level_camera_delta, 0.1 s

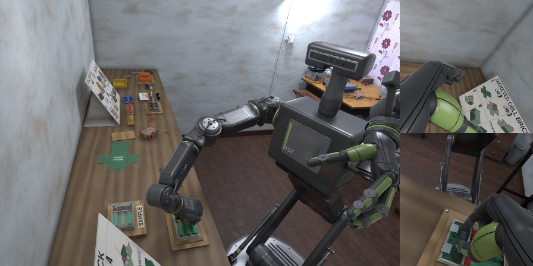R 18 720 644, -8 95 31, 98 1 21, 8, tips 15 30 124, 15 62 125, 6 45 63, -10 43 56, -22 42 51. L 249 281 334, -87 48 -14, -21 -10 97, 96, tips 15 12 123, 21 -106 124, 4 -106 125, -13 -107 122, -28 -104 102. Base. Camera 755, 4 51 86, 100 -8 0

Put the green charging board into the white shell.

R500500502500500500492t502515496i502485495m500499501r500500500l501499501 L500500500500500500500 B500500500
